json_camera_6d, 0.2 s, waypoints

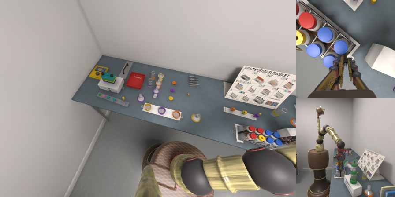R 932 284 746, 0 47 88, 91 -37 20, 13. Base. Camera 893, 0 -47 -88
{"arm": {"position": [0.932, 0.284, 0.746], "rotation": [-0.422, -0.801, 0.424, 0.907, -0.373, 0.197], "gripper": 0.013}, "base": [0.000, 0.000, 0.000]}

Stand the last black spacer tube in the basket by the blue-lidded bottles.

{"arm": {"position": [0.933, 0.285, 0.746], "rotation": [-0.422, -0.801, 0.424, 0.907, -0.374, 0.196], "gripper": 0.026}, "base": [0.000, 0.000, 0.000]}
